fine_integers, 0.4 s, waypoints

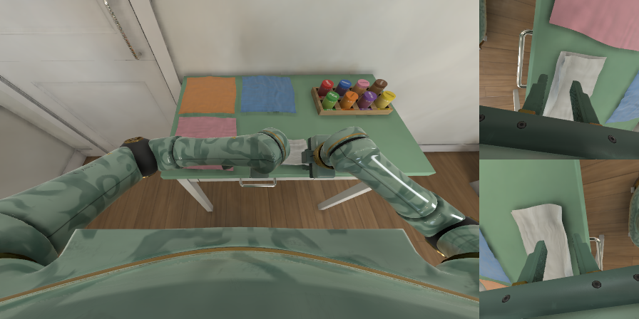R 373 -219 891, 38 -1 -93, -93 -1 -38, 37. L 374 -50 890, 38 2 -92, 92 1 38, 34. Base. Head 0 62. Camera 130 -1 1354, 47 0 -88, 0 -100 0
37299,-21853,89134,-20165,20077,-4047,3750,37380,-4986,89025,19991,20268,4108,3375,0,0,0,-6,10806

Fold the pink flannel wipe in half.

41149,-13557,88263,-20801,20914,-2889,4199,41391,3962,88371,20747,20873,2834,4229,1,0,0,4,10801
